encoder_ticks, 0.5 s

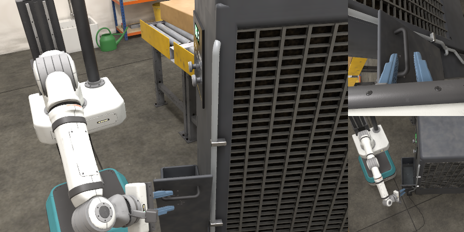R joints 3 65 60 55 89 109, 700 150 868, -28 83 -48, 60 -24 -76, 26. Torso joints 459. Camera 1237 -53 1487, -77 34 -54, 43 90 -5
2081,2793,2734,2674,3058,3292,26,459

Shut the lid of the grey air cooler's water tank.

2047,2787,2802,2702,2998,3257,0,459
